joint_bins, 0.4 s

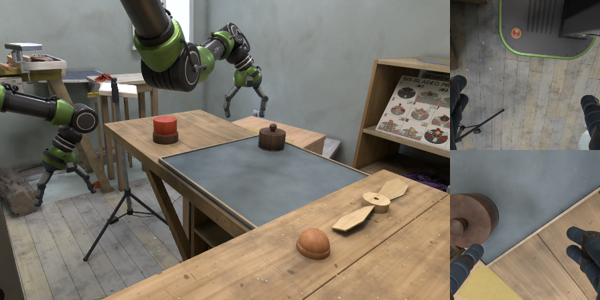R joints -31 33 70 -35 -85 -119, 632 44 920, -1 0 -100, -85 53 1, 96, tips 0 -57 145, 12 56 147, -12 56 147. L joints 1 -40 108 0 -108 -1, 102 222 699, 0 0 -100, -100 0 0, 126, tips 0 75 145, 12 -74 147, -12 -74 147. Torso joints 653. Base. Camera -68 -714 1196, 59 72 -37, 78 -62 4

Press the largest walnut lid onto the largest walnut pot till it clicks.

152 142 93 134 158 120 196 128 128 128 128 128 128 128 128 128 128 128 128 128 128 128 255 128 128 128 128 128 128 128 128 128 128 128 128 128
